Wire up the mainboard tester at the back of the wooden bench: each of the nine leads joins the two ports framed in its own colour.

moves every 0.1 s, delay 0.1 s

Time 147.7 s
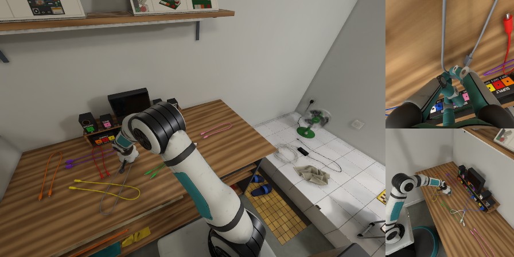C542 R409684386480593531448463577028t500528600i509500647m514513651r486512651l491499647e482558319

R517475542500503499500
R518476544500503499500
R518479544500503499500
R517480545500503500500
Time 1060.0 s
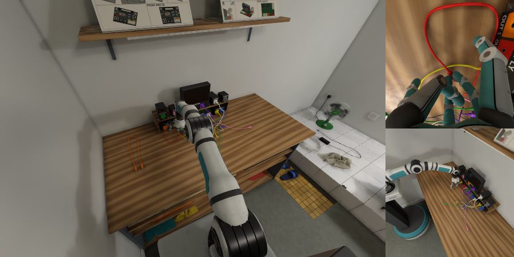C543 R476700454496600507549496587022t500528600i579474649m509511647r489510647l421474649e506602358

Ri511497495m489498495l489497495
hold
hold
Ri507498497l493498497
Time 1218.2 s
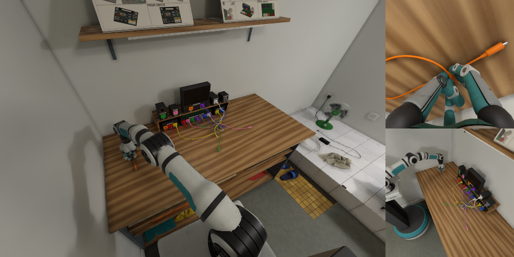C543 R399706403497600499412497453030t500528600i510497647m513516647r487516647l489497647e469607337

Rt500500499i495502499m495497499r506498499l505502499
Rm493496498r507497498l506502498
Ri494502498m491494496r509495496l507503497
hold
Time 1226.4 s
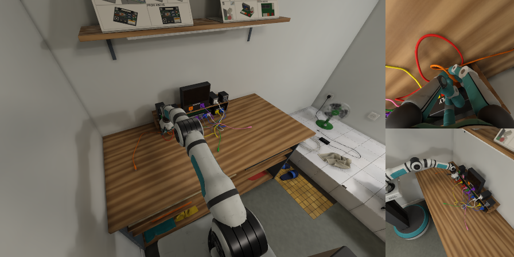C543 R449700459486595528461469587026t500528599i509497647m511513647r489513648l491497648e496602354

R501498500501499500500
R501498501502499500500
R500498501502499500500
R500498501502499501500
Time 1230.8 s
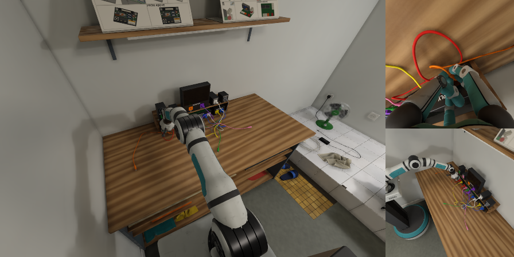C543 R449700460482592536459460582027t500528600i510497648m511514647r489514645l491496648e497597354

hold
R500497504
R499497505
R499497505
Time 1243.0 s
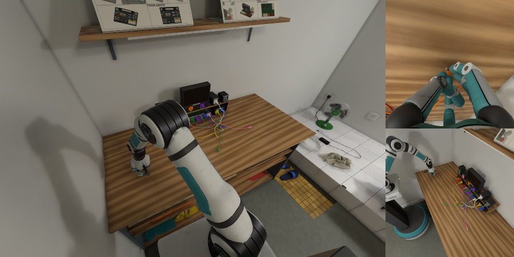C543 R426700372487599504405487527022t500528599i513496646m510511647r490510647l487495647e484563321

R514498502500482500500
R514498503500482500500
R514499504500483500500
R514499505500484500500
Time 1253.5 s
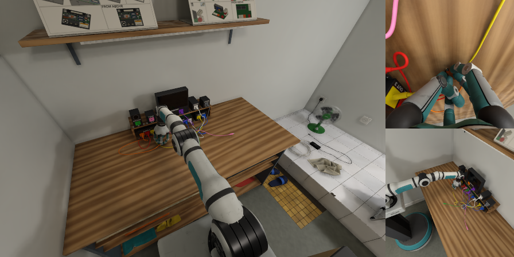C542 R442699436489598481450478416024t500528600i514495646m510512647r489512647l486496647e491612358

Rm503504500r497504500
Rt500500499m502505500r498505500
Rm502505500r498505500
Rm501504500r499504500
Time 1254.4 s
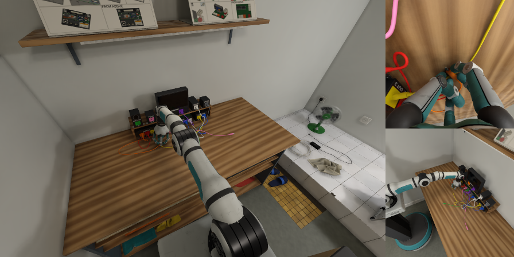C542 R442698436489598481450478416035t500528599i515495646m514520647r486519647l485495647e491611358

R502490498
R503487496t500500499
R504486494
R504487494
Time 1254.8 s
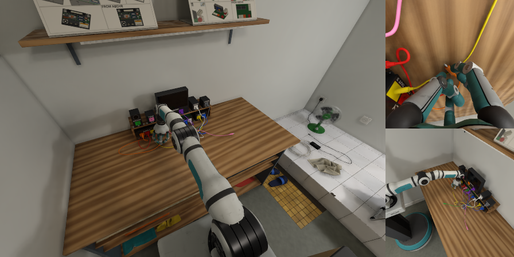C542 R442695435489598481450478416035t500528600i515495646m514520647r485519647l485495647e492606357

R504489494
R503493495
Rt500500501
hold
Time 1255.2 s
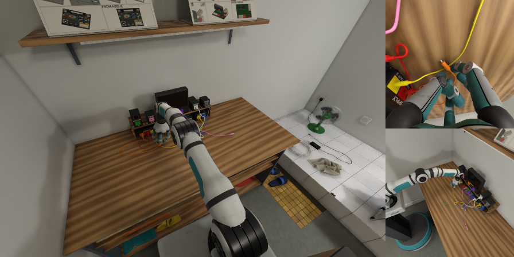C542 R443691433489598481450478416035t500528599i515495646m514520647r485519647l485495647e492598356

hold
R501499499501511500500
R500500498501522499500t500500499
R500499497501530499500
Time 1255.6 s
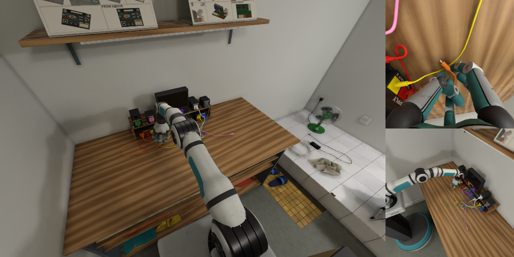C542 R443691433488598482445479419035t500528600i515495646m514520647r485519647l485495647e492597356

R499500497502534499500
R498500496502539498500
R497500496501543497500
R498500497501545497500t500500501
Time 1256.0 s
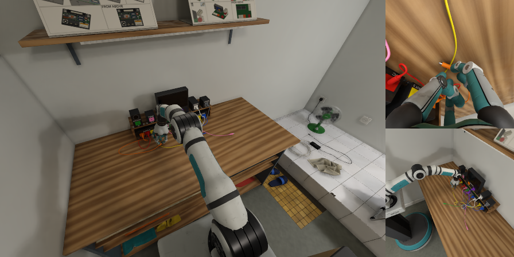C542 R442691432484598491416481449035t500528599i515495646m514520647r485519647l485495647e493587353

R498500497501546497500
R498500496500545498500
R497500497499545498500
R498501497499545498500t500500499
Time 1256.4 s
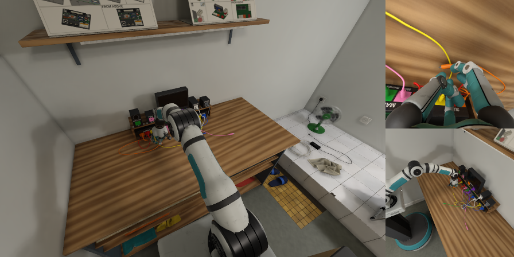C542 R441692431486599503403486520035t500528600i515495646m514520647r485519647l485495647e491581350

R498500498498544498500
R498500497498544498500
R498500497498546498500
R498500498498548498500
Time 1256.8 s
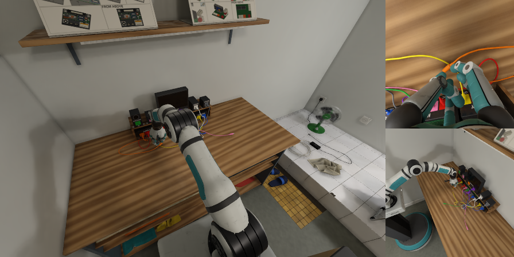C542 R439692430493599508436490576035t500528599i515495646m514520647r485519647l485495647e489581348

R498500498497547499500t500500501
R498501497497545500500
R499500497498542500500
R500500498498539501500
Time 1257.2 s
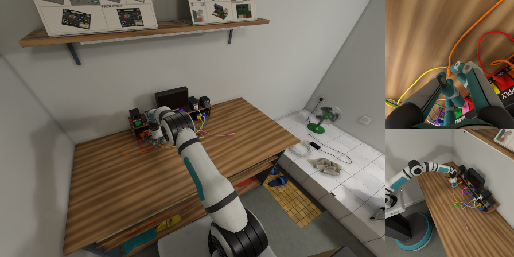C542 R438693429500600506499494600035t500528600i515495646m514520647r485519647l485495647e486584348

R500500498498533501500t500500499
R500500499498527501500
R500500498499516500500
R501499499500506500500
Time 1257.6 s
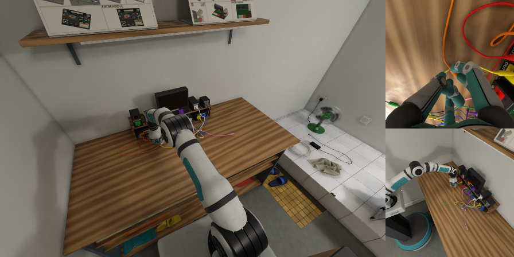C542 R438693429502600502543497590035t500528600i515495646m514520647r485519647l485495647e485587349

hold
Rt500500501
hold
R502502500
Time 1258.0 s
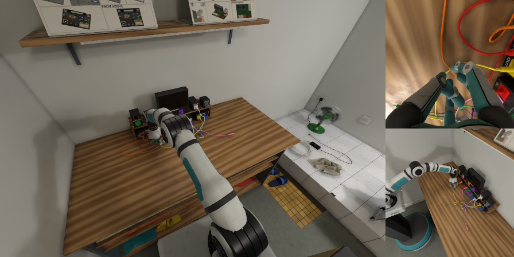C542 R438694429502600502552497586035t500528600i515495646m514520647r485519647l485495647e485587349

R502506500500500501500
R502508501500501501500t500500499
R502507501
R502506500
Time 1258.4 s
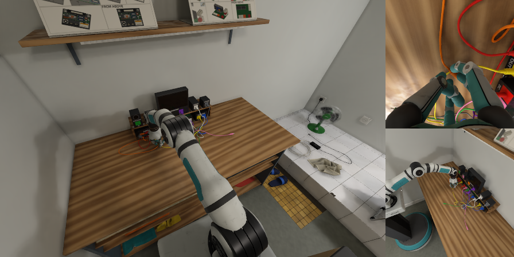C542 R438696429501600502552498585035t500528600i515495646m514520647r485519647l485495647e485588350

R502506499
R502505499
R501503499t500500501
R501501500
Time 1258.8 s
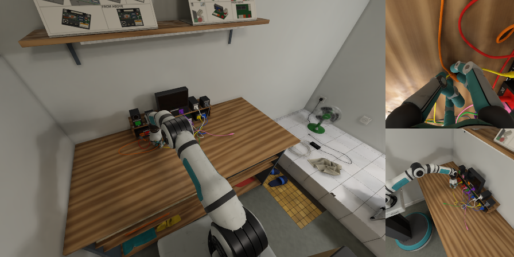C542 R438699429501600502552498585035t500528599i515495646m514520647r485519647l485495647e485590350

R501501500
hold
Rt500500499
R501498499
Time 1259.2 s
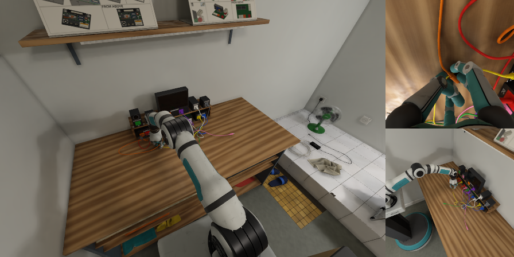C542 R438700429501600502552498585035t500528600i515495646m514520647r485519647l485495647e485591350

hold
hold
Ri495502499m497496500r503496500l505501499
Rt500500501i495502500l505501500
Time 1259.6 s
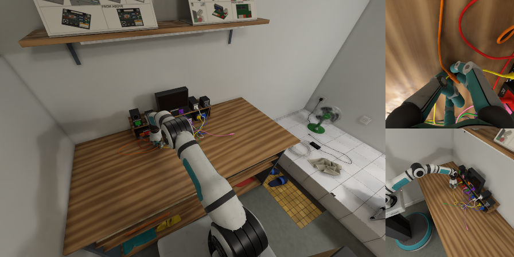C542 R438700429501600502552498585035t500528599i515495646m514520647r485519647l485495647e485591350

Rm497496500r503496500
Ri495502500m497496500r504496500l505501500
Ri495502499m496496500
Rt500500499i497501500r505496499l504501499
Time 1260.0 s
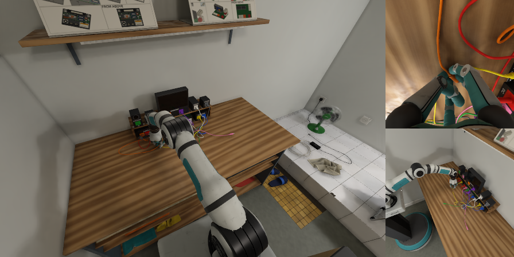C542 R438700429501600502552498585030t500528600i510497647m513516648r488516648l490496648e485591350

Ri495502499m494495498r507495497l506503498
Rm492494496r509494495l507503497
Rm491494495r509494495l508504496
hold
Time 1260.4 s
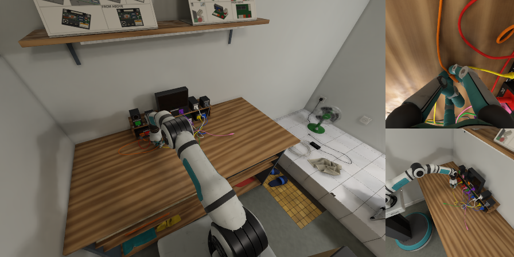C542 R438700429501600502552498585028t500528599i510497648m512514649r489514648l491497648e485591350

hold
hold
R502498499
R501497499
R501496500
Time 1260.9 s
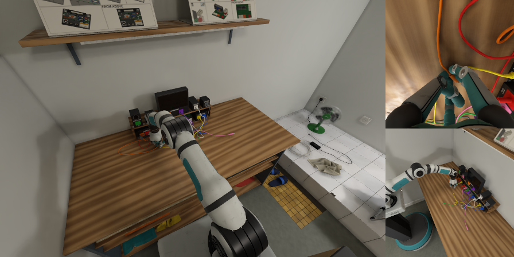C542 R438700429501600502552498585027t500528599i510497649m512514648r489514648l491497648e485590350

R501494500
R501493500
R501492499
R501492499
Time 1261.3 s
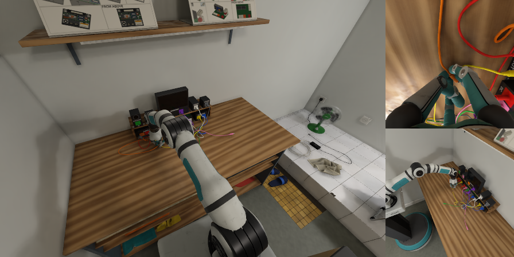C542 R438698429501600502552498585027t500528599i510497649m512514648r489514648l491497648e485589350

R502494499
hold
hold
hold
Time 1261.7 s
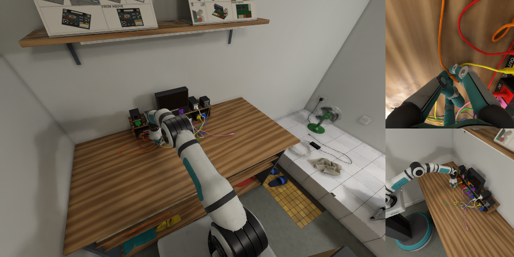C542 R438696429501600502552498585027t500528599i510497649m512514648r489514648l491497648e486588350

hold
hold
R502495500501498500500
R505490501502496500500
R507485502502493500500
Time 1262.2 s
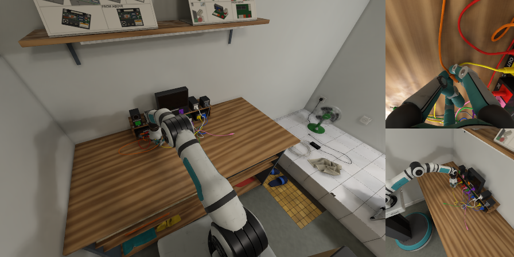C542 R438696429502600502551497586027t500528599i510497649m512514648r489514648l491497648e486587349

R509482503502491499500
R511478504503489499500
R514474505504488498500
R516470508504487498500
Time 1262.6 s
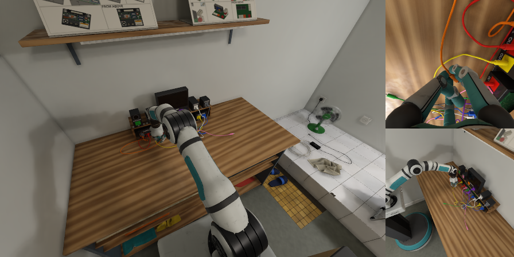C542 R442687431502600507538493592027t500528599i510497649m512514648r489514648l491497648e488581348

R518469510504486499500
R520468512504485499500
R521466514504484499500
R520465515504484499500
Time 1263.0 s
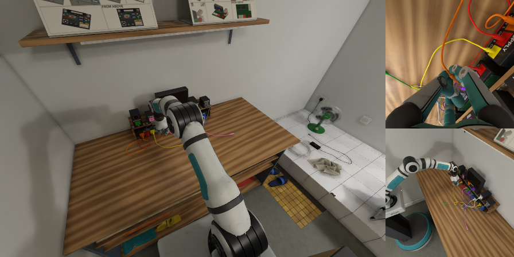C542 R449676435502599513520487597027t500528599i510497649m512514648r489514648l491497648e493572345

R521466517505484500500
R520469519505483500500
R519471520505484500500
R515474520505485500500
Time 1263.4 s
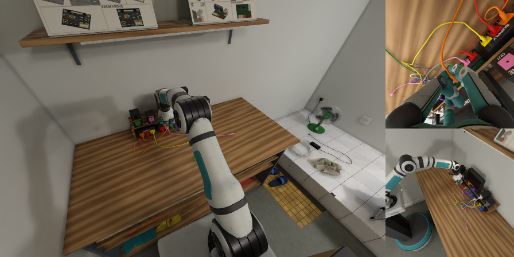C542 R457662443498598520495480598027t500528599i510497649m512514648r489514648l491497648e499565344

R513477520504485501500
R511481520504486501500
R509485519504487501500
R506489516504489501500
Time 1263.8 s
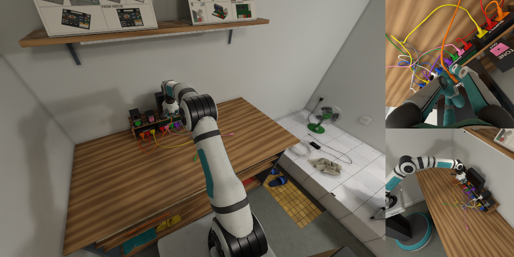C542 R462651453492596526472473592027t500528599i510497649m512514648r489514648l491497648e503564345

R504492515503491501500
R502494512502492501500
R502496509502494501500
R502498504501497501500
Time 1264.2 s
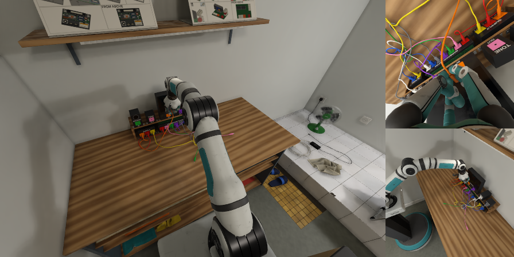C542 R463648459487595528460469586027t500528599i510497649m512514648r489514648l491497648e505567347

hold
hold
hold
hold
R500504500500500499500
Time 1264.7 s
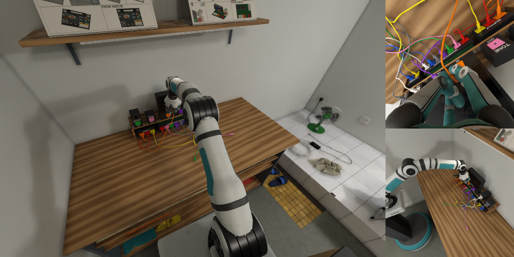C542 R464648460486595528459469586027t500528599i510497649m512514648r489514648l491497648e505568348

R498510500499500499500
R497516500498500499500
R497519501498499499500
R497521502498499499500
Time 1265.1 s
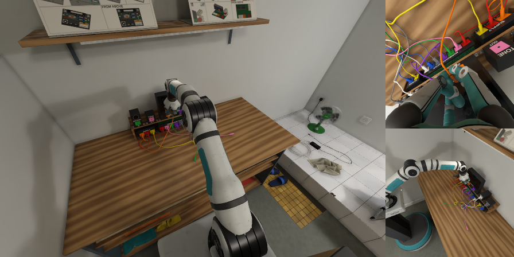C542 R462653461487596526458471586027t500528599i510497649m512514648r489514648l491497648e504571350

R496521502497500499500
R496519503497500499500
R496516504498499499500
R496511505498499499500
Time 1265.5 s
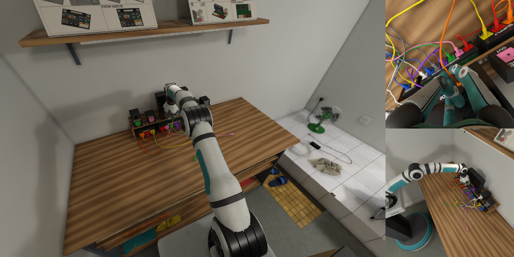C542 R460662462489597522457475587027t500528599i510497649m512514648r489514648l491497648e502579354

R497507504
R498504503499500499500
R499502502
hold
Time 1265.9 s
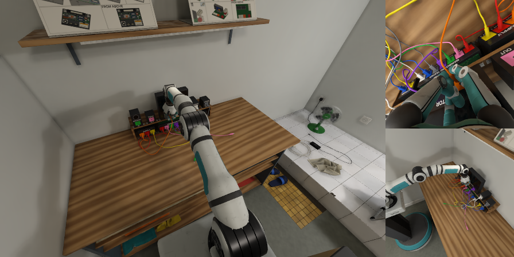C542 R459666464490598520456478587027t500528599i510497649m512514648r489514648l491497648e500588357

hold
hold
R501499500502500501500
R501499501504500502500
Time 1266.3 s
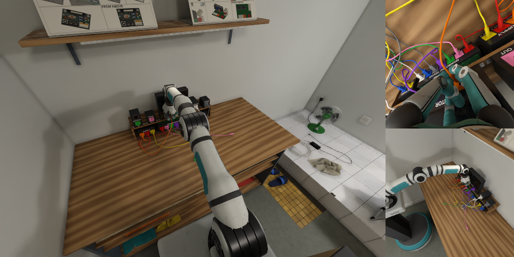C542 R459666464490597520456478587027t500528599i510497649m512514648r489514648l491497648e500589357

R501499502503500502500
R500499502502500501500
R500500502501500501500
R499499501
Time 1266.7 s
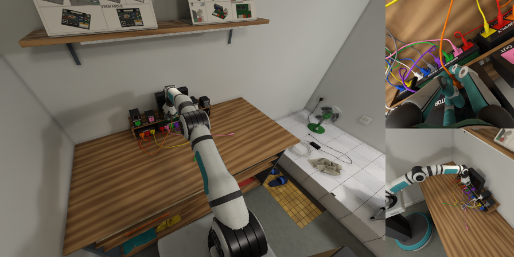C542 R458666466488596524457473586027t500528599i510497649m512514648r489514648l491497648e500587356

R500499501
R500498501
hold
hold
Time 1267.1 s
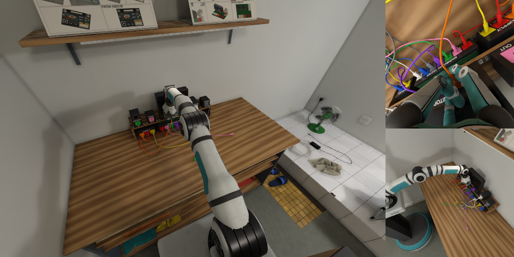C542 R458666466488596524457473586026t500528599i510496649m512514648r489513647l491496648e500588357

hold
hold
R501500498501500500500
hold
R501500497501500500500
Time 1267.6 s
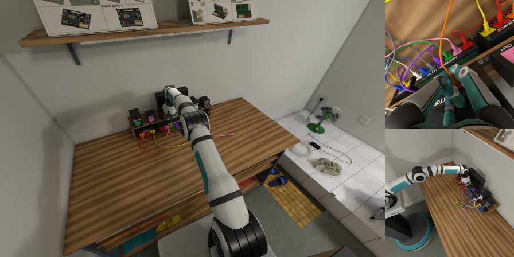C542 R458666466488596525457473586026t500528599i510497649m512514648r489513647l491496648e500588357

R501500498502500501500
hold
R500500500
hold
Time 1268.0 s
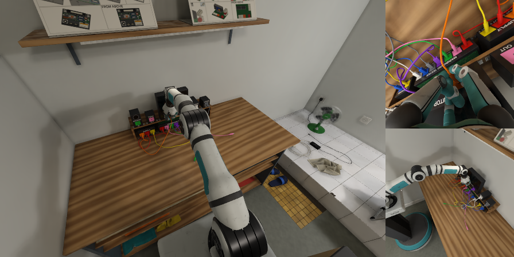C542 R458667466487596526457471585026t500528599i511497649m512514648r489513647l492496648e501585356

R500499501
hold
Ri497501497m497499498r502501499l501502498
Rm495500498r503502499l500503499
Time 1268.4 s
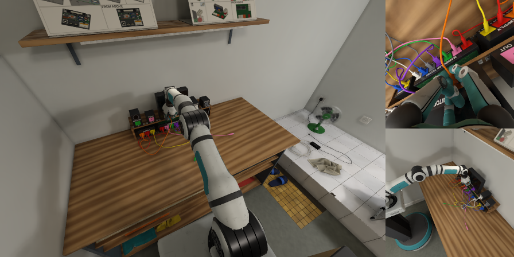C542 R458667467487596526457471585026t500528599i511496649m512514648r489512647l492496648e500586356

Rt500500501i496502497m494501498r505503499l499504499
Ri492504495m492501497r507503498l502506497
Ri491504495m490500497r508502498l504506497
Ri492504496m489498496r510500498l506506496
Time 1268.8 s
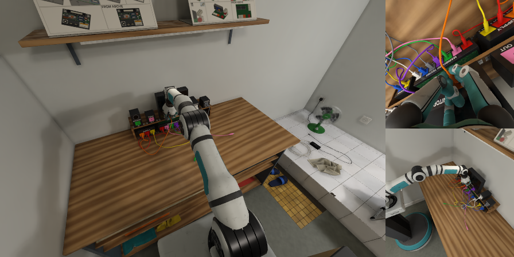C542 R458667467487596526457471585028t500528600i509497647m511515647r488514647l489498647e500586356

hold
hold
Ri498500499m498497499r505497498l506499498
R501498500501501501500m497495498r507496497l509498497
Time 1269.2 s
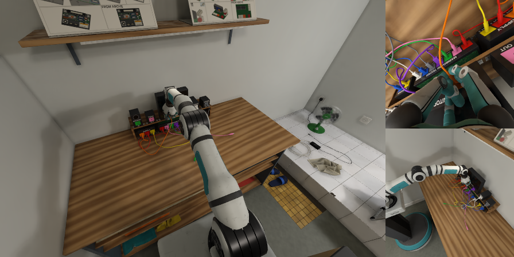C542 R458667467487596526457471585028t500528600i509497647m511515647r488514648l489498648e500586356

R501497500i496500498m495494498r509496497l511498496
R501497499i494502497m492494497r511496496l512500495
R501497499i491504494m489494495r511497495l512502493
R501497499501500500500i488505493m487495494r512498495l512504492
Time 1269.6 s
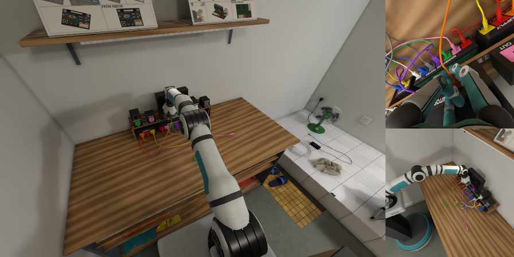C542 R458666467487595527458470586025t500528600i511496648m513513648r490512647l492495648e501585356

R501497500
R501497500502500501500
Ri494503497m495501497r501502500l499504499
R501498500i492504496m492502496r501503500l499506499
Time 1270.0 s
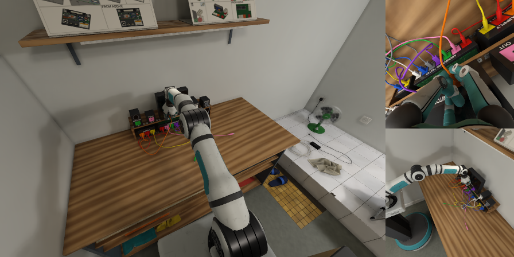C542 R458666467486595528458469585025t500528600i511496648m512512648r490512647l493495647e501584355

Ri489506495m490503495r502504500l499507498
Ri488507494m489502495r504503499l503507497
Ri489507493m489500496r508501498l507506495
Ri491507493m490498498r511498496l512505494
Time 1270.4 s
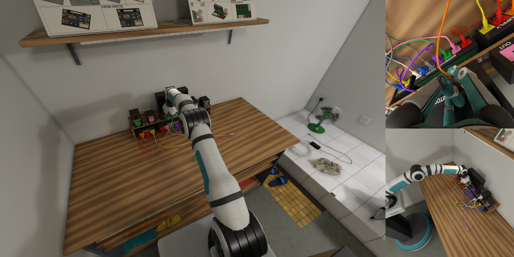C542 R458666467486595529458468585028t500528600i506497647m509515645r487515648l487499648e501584355

hold
hold
R499499500i502499500m501498501r505497499l506498498
Ri503499500m502496501r507495498l510497496
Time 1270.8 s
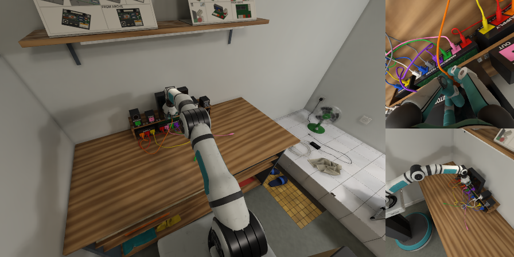C542 R458666467486595529458468585028t500528600i506498647m509515646r487515647l488499648e501584356

R499499500i503499500m502495501r510493497l513497494
R499499499501500501500i499501498m499495500r511494496l514500493
Ri494504496m495497498r511496495l513503492
Ri487506493m491499496r510499495l510507493
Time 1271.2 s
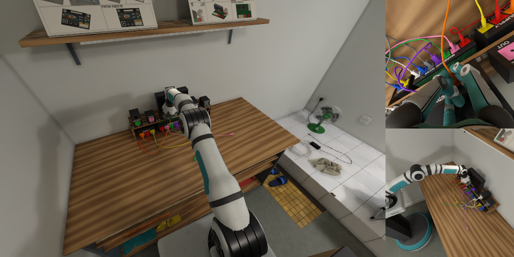C542 R457666467486594530458467585024t500528600i514495649m514512648r491511647l494494646e501583355

hold
hold
Rm495500498r499502500l496503501
Rm492500497r498503501l494505502
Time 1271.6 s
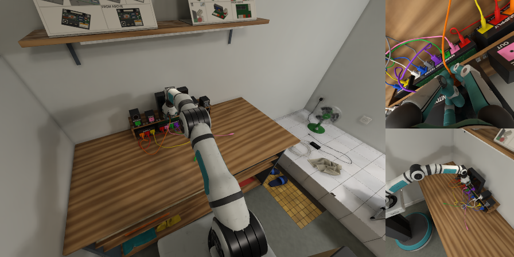C542 R457666467485594530459467585025t500528600i513497648m513513648r491512646l495496646e501583355

Rm489499496r499504501l492506502
Rm489499495r502503501l495507500
Rm490498496r507502500l501507498
Rm493497497r513500498l508506496
